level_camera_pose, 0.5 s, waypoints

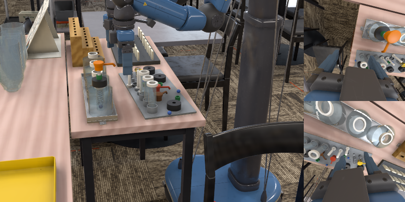R -136 518 1589, 0 100 1, -72 -1 69, 58. L -83 476 1267, 0 100 0, -20 0 98, 94. Base. Camera 697, 0 43 90, 100 -1 0
R466629647500600501428499569058 L479619567500600500480500598094 B500500500

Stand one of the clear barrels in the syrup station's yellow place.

R494637617500600500405500532058
